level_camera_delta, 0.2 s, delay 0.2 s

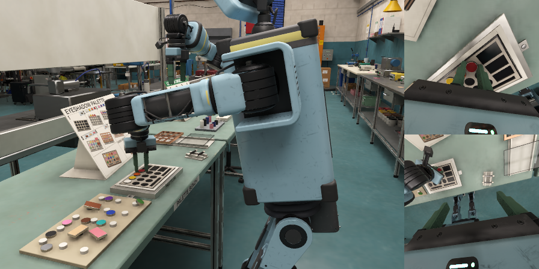R -98 111 1243, 0 100 0, 31 0 95, 110. L -229 429 1096, 0 100 0, 94 0 34, 25. Base. Camera 467, 0 26 97, 100 0 0

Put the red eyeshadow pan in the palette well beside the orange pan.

R500500500 L499496498499500499505 B500500500
